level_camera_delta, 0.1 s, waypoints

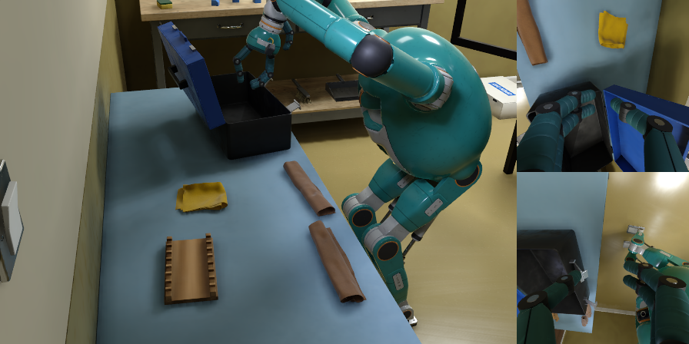R 62 587 1888, 4 94 -35, 93 9 36, 60, tips 0 -40 146, 12 38 147, -12 37 147. L -31 521 1372, -39 92 -6, -91 -39 -13, 21, tips 0 20 144, 12 -18 146, -12 -18 146. Base. Camera 788, 0 51 86, 100 0 0

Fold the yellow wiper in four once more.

R500501500500500500501t500500500i500500500m500500500 L490550430502500484505t500503501i500497501m500497501 B500500500
